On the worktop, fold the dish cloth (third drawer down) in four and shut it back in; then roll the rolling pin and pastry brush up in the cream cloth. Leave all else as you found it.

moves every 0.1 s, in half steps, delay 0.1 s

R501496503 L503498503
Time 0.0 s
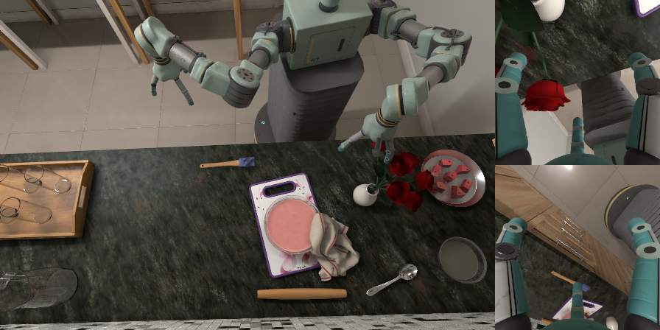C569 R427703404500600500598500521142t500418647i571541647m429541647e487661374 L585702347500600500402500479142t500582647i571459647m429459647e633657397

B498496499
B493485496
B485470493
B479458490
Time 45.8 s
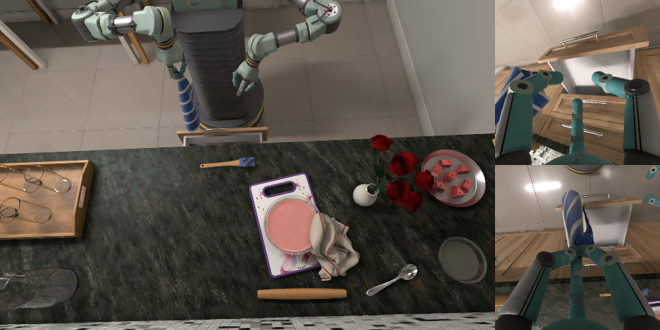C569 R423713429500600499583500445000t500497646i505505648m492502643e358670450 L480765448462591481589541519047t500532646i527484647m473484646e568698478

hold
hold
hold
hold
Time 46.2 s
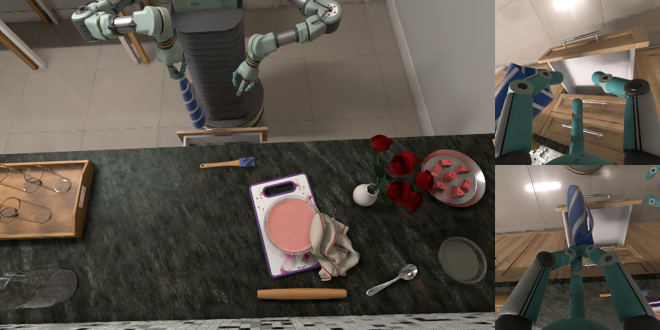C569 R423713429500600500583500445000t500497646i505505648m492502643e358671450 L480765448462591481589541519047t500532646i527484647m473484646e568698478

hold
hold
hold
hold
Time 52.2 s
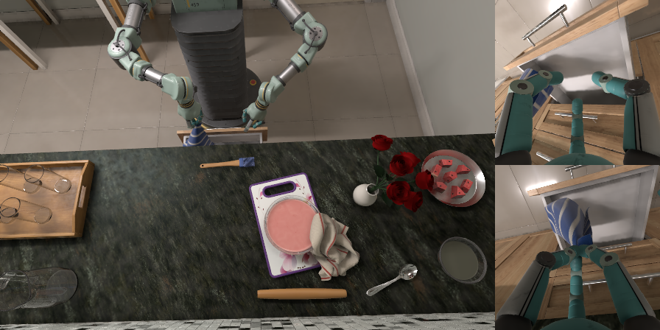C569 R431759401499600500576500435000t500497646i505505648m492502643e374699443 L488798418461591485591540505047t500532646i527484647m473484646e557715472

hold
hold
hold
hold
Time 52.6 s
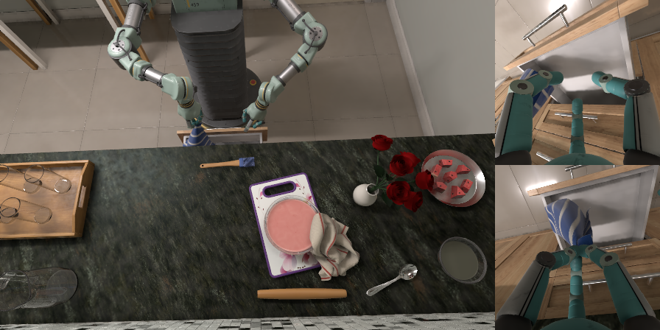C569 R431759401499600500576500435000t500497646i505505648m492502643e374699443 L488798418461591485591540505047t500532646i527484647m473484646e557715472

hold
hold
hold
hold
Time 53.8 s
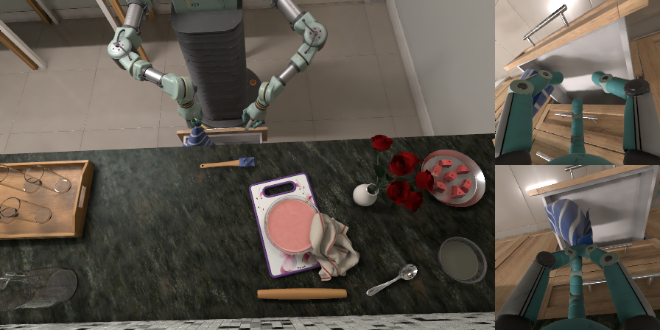C569 R431759401499600500576500435000t500497646i505505648m492502643e374699443 L488798418461591485591540505047t500532646i527484647m473484646e557715472

hold
hold
hold
hold
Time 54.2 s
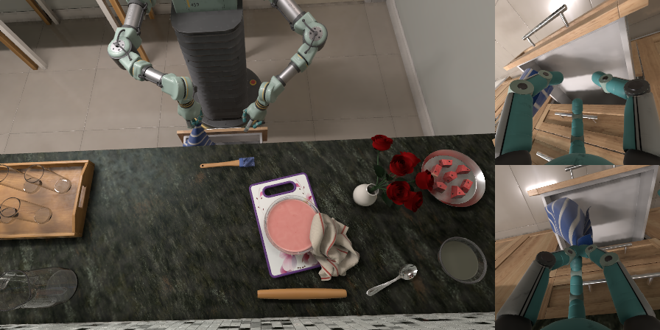C569 R431759401499600500576500435000t500497646i505505648m492502643e374699443 L488798418461591485591540505047t500532646i527484647m473484646e557715472

hold
L491500501496504499500t500497500i498501500m502502500
L480504501493510497500t500496499i494504498m506503498
L461514500487522495500t500497500i498501500m502501500
L442524499480534492500t500495499i493504498m507504498
L423536498472546489500t500501501i501499501m499499501
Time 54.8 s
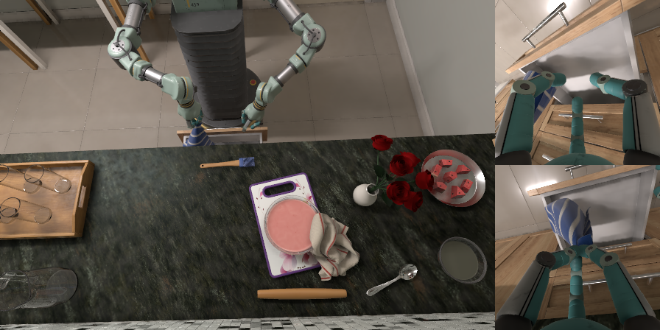C569 R431759401499600500576500435000t500497646i505505648m492502643e374699443 L485800417461591483592539497040t500528646i524486646m476486646e556716471

L406542497467554485500t500501501
L400546497465558484500
L396546495464560483500e410530456
L396546495464560483500e409530459
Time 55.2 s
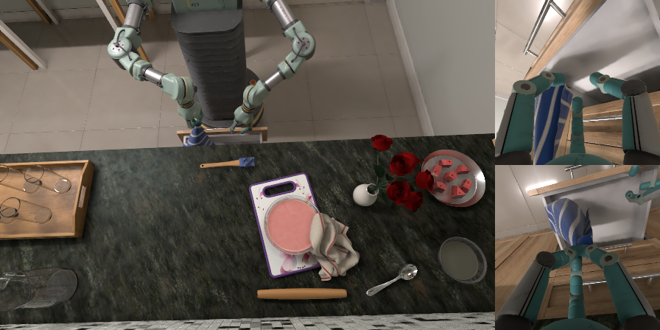C569 R431759401499600500576500435000t500497646i505505648m492502643e374699443 L471806416463590479589529466041t500529647i524486647m476486646e547720465

R499498502 L397546494463560485500e405528462
L405542490467552487500
L416536484472544489500
L435526474480532492500
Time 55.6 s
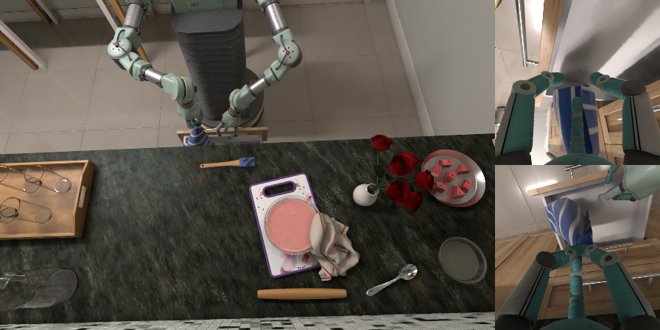C569 R431759401499600500576500435000t500497646i505505648m492502643e374699443 L456814415462589474576513436041t500529647i524486647m475485646e533725459

L449518467487520495500
L462512459
L468508455
L474506453
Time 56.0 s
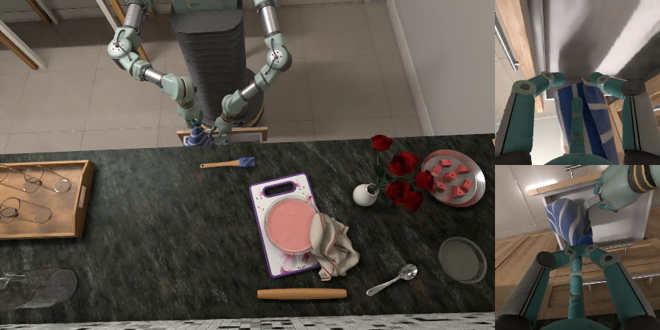C569 R431759401500600500576500435000t500497646i505505648m492502643e374699443 L447817409462588472568506427041t500529647i524486647m475485646e522727456

L475506454
L476504456
L479504461
L484502470
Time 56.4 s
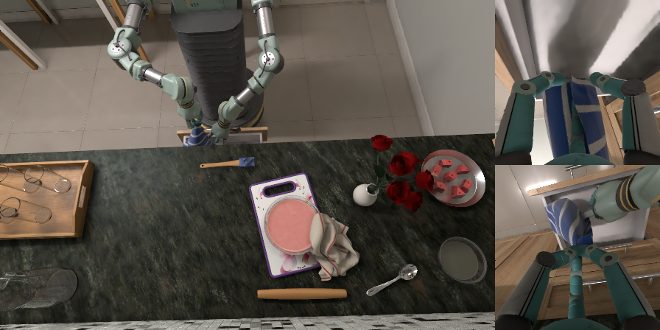C569 R431759401500600500576500435000t500497646i505505648m492502643e374699443 L444819402462588472568506427041t500529647i524486647m475485646e514728455

L488500480t500495500i496502500m503502500
Lt500494500i496503500
Lt500494500i496503500m504503500
Lt500494500i496503500m504502500
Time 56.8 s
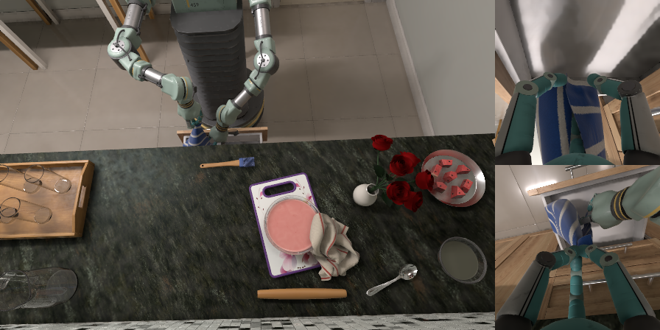C569 R431759401500600500576500435000t500497646i505505648m492502643e374699443 L442820398462588472568506427034t500524647i521488647m478487646e509730455

Lt500494500i495503500m504502500
Lt500494500m504502500
Lt500494500i495503500m504503500
Lt500494500i495503500m504503500
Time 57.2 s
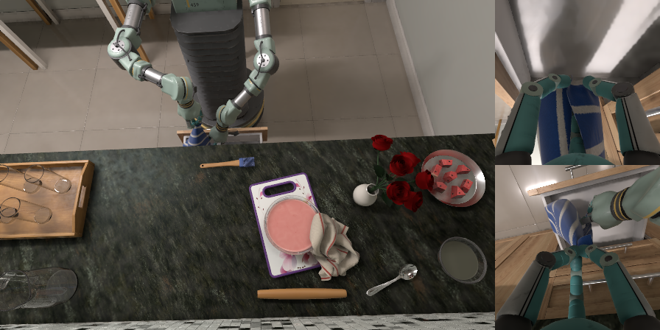C569 R431759401500600500576500435000t500497646i505505648m492502643e374699443 L442820398462588472568506427022t500517647i517491647m482489646e509730455

Lt500494500i495503500m504503500
Lt500494500i495503500m504502500
Lt500494500i495503500m504502500
Lt500494500i495503500m504502500
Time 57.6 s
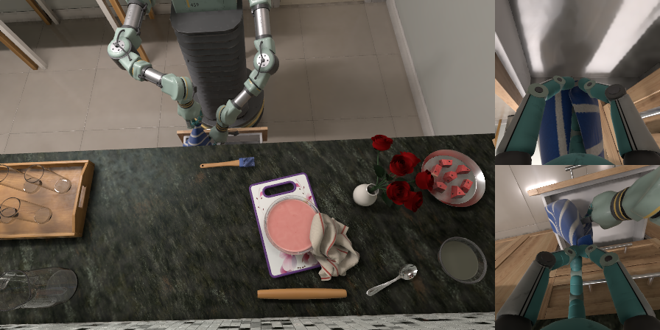C569 R431759401500600500576500435000t500497646i505505648m492502643e374699443 L442820398462588472568506427009t500509647i511494647m487492647e509730455

Lt500494499i495503499m504502500
Lt500494499i494503499m505503500
Lt500495499i494503499
Li494504499m506504499
Li492505498m507504498
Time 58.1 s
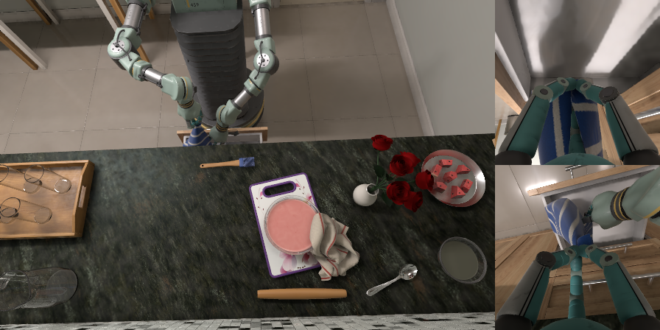C569 R431759401500600500576500435000t500497646i505505648m492502643e374699443 L442820398462588472568506427002t500505648i508495648m489494648e509730455

Lt500492496i491506495m508505496
Lt500481489i479513484m521512486
Lt500473482i469518473m531518475
Lt500470479i466520469m534520471
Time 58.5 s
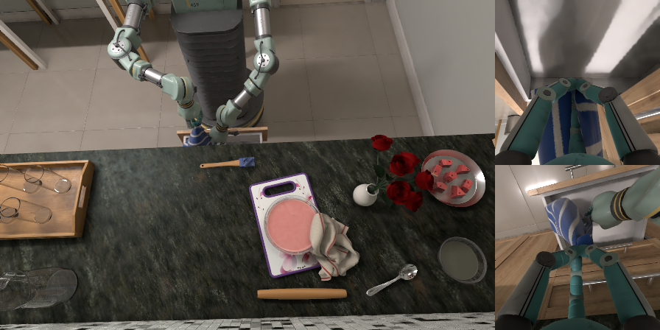C569 R431759401500600500576500435000t500497646i505505648m492502643e374699443 L442820398462588472568506427000t500505648i506496649m490494648e509730455

hold
Li467520469
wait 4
L502496505
hold
hold
hold
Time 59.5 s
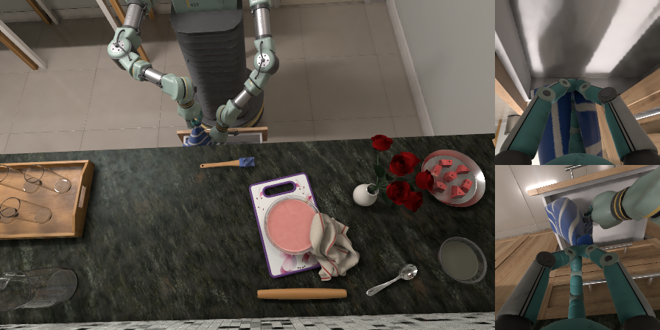C569 R431759401500600500576500435000t500497646i505505648m492502643e374699443 L442820398462588472568506427000t500504648i505496648m491494648e509730455

hold
R502494507500498500500 L507490505499504497500
R504488512500494500500 L514480508499508497500
R506480522500488500500 L529462514498516495500
R511472532500482500500 L543444521497524492500e552448488
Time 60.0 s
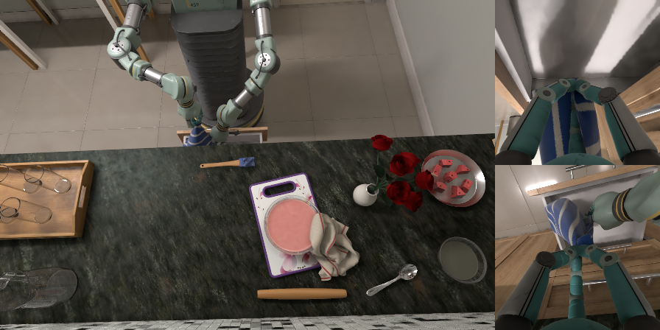C569 R431759402500600500577500436000t500497646i505505648m492502643e374699443 L443818398462588472566505425000t500504648i505496648m491494648e510729454

R515464545500474500500 L558426527496532490500e568428486
R518456552500470500500 L570410530494538487500
R520452558500466500500 L577402533494542487500
R521450560500464500500 L580398536494544487500
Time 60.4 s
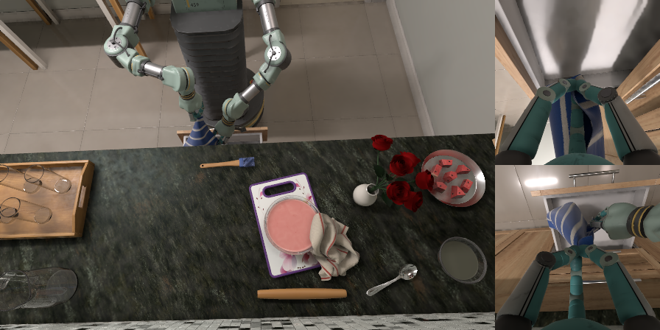C569 R433753408500600499585500447000t500497646i505505648m492502643e372696443 L452807402463590476553499415000t500504648i505496648m491494648e520719452

R521450560500464500500 L580398536494546487500
R521450560500464500500 L582398537495546485500
R521450560500464500500 L580398536493546484500
R521450560500464500500 L580396536495546485500
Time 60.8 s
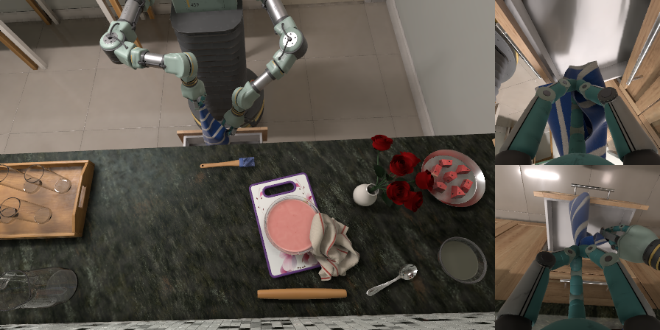C569 R437746417500600499594500465000t500497646i504505648m492502643e371691444 L465792407464592482531493405000t500504648i505496648m491494648e534704454

R524450559502464501500 L580396538495546485500
R528450560502466501500 L580394538495546485500
R534450561502466501500 L578392542496546483500
R538452560500468500500 L577390544498546484500
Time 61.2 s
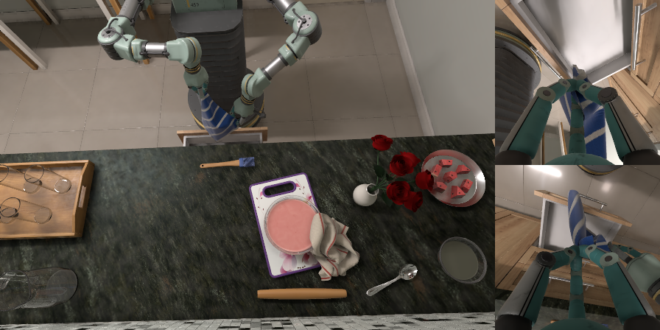C569 R441739426500600499599500483000t500497646i504505648m492502643e372686443 L477776413468594487506488401000t500504648i505496648m491494648e545691458

R543452560500468500500 L576388547498546482500e542410540
R545454561500470500500 L576386547499546480500
R547452562500470500500 L573384548499548480500
R547454562500470500500 L575386549499548480500
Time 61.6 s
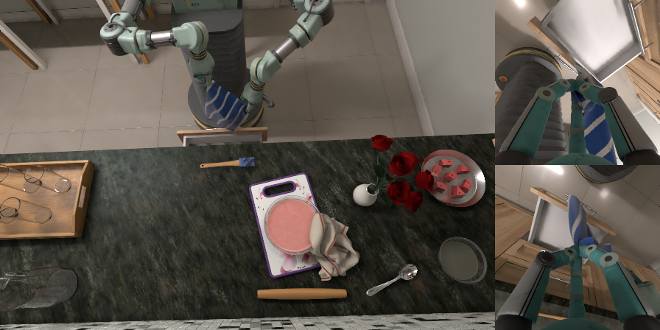C569 R448732435500600499600500500000t500497646i504505648m492502643e377680443 L490759420475596493481487403000t500504648i505496648m491494648e553677465

R547452562500470500500 L575386549499548480500
R548454562500470500500 L575386549501546481500
R549454560500472500500 L575384549499546480500
R547454560501470498500 L575384549499546480500
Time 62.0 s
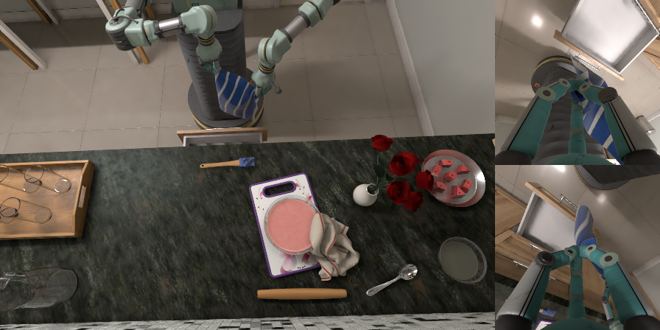C569 R455725444499600499599501516000t500497646i504505648m492502643e385675443 L502742427483599497456490411000t500504648i505496648m491494648e560664475

R547454560501470498500 L573386550499546480500e527448562
R545454561502470501500 L571388548499546480500e525454562
R542458556500474500500 L566396546500542483500
R537462549500478500500 L559408541500538485500
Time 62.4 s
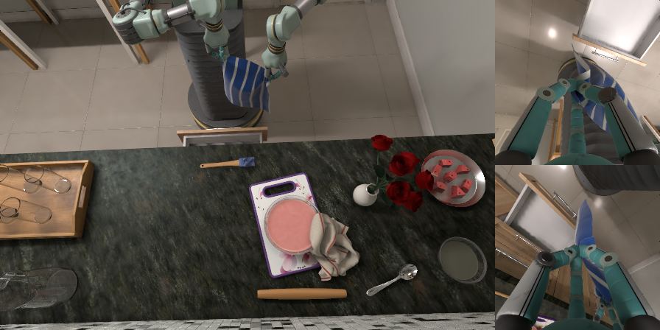C569 R463718453500600499595500532000t500497646i504506648m492502643e393670444 L514725434493600499435495424000t500504648i505496648m491494648e565655485

R528470537500482500500 L545428533501530487500e512480535
R519478527 L530450523501520492500e509492521
R509486516500492500500 L515470512500512494500e506500507
hold
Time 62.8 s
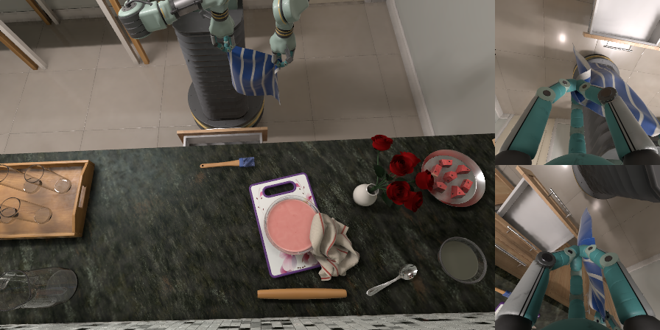C569 R468714459499600499591501540000t500497646i504506648m492502643e400666446 L522714439499600500424499435000t500504648i505496648m491494648e567651493

hold
hold
L499498504
hold
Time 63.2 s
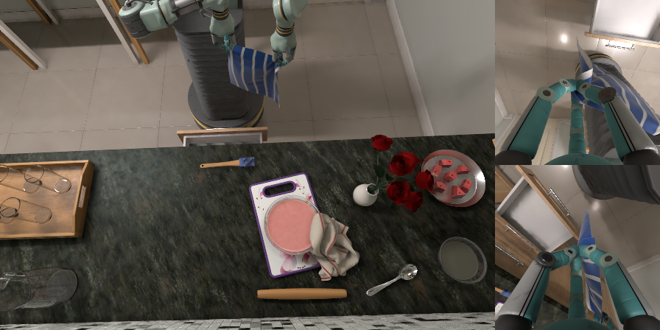C569 R468713460500600499591501542000t500497646i504506648m492502643e400665446 L522713439500600500423500436000t500504648i505496648m491494648e568651493

hold
hold
hold
L496498500
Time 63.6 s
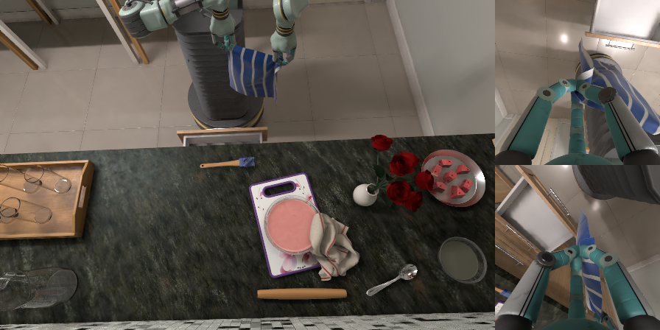C569 R468713460500600499591501542000t500497646i504506648m492502643e400665446 L522713439500600500423500436000t500504648i505496648m491494648e568651493

R497498503
hold
hold
hold
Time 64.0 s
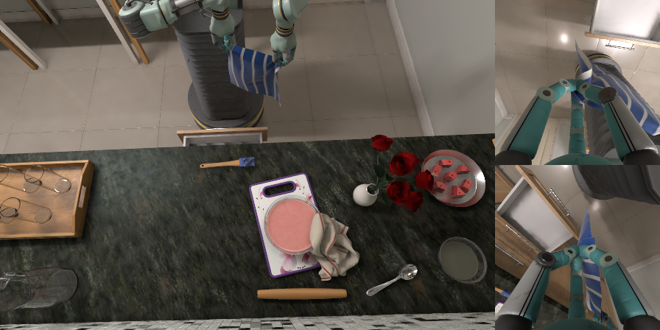C569 R468713460500600499591501542000t500497646i504506648m492502643e400665446 L522713439500600500423500436000t500504648i505496648m491494648e568651493

B500497501
B501490502
B503480504
R491498501501500498500 B505469507
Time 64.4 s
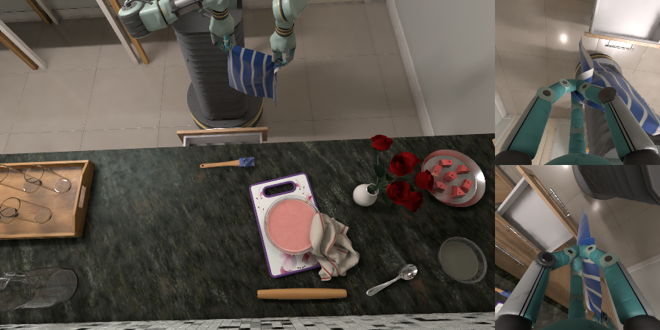C569 R467713460499600499591501542000t500497646i504506648m492502643e399665446 L521714439500600500423499436000t500504648i505496648m491494648e566651493

B506459509
B507450511
B508443513
B510438514
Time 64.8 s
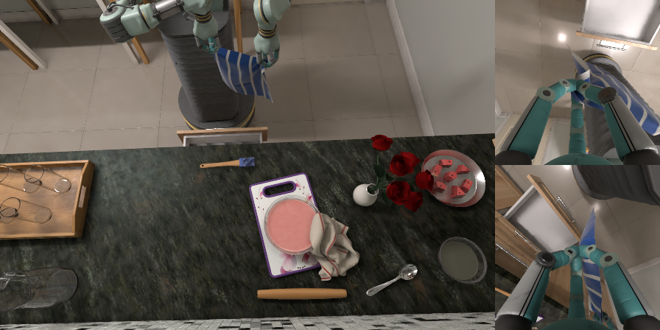C569 R450713457500600500590500544000t500497646i504506648m492502643e385665442 L505713438500600500425500434000t500504648i505496648m491494648e551650493

B510434515
B511430516
B511429516
B511429516
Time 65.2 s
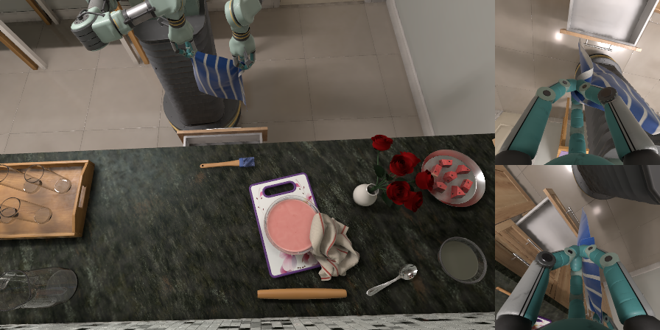C569 R427713452500600500588500548000t500497646i504506648m492502643e363665434 L483713436500600500428500431000t500504648i505496648m491494648e527651493

B510432515
B509435515
B509441513
B508447512
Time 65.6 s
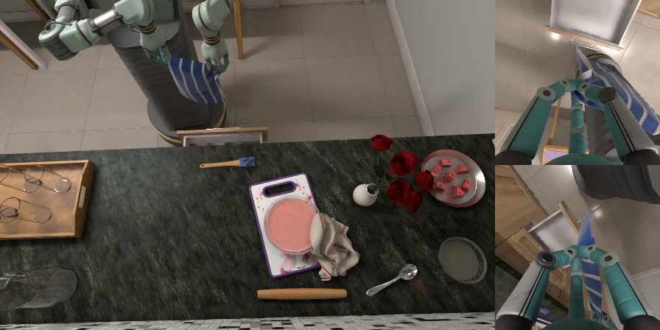C569 R403713446500600500585500552000t500497646i504506648m492502643e341665425 L459713432500600500431500428000t500504648i505496648m491494648e502651491

B507455510
B505464508
B504474506
B502484504
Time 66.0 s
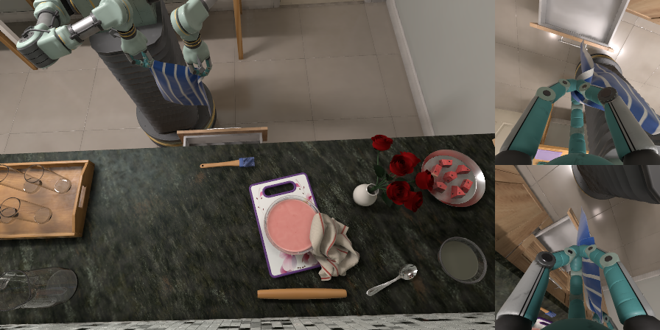C569 R388713441500600500584500554000t500497646i504506648m492502643e325665419 L445713429500600500433500426000t500504648i505496648m491494648e484651490

B501493502
L505498504 B504494503
B511488506
R496498499 B520479511
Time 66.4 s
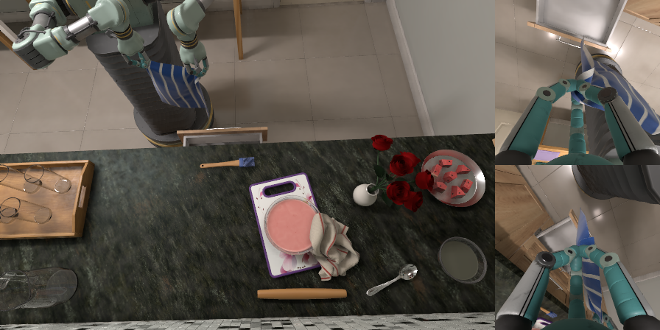C569 R387713441500600499583501555000t500497646i504506648m492502643e321665417 L443713429500600499434499425000t500504648i505496648m491494648e480651489

B527472515
B534465518
B539459521
B543454524
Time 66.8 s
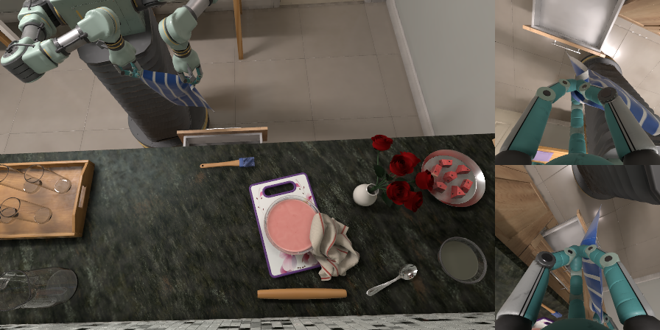C569 R379713427500600500581500559000t500497646i504506648m492502643e316666403 L436713418500600500437500422000t500504648i505496648m491494648e472650481

B546451526
B548450526
B549449526
B548449526
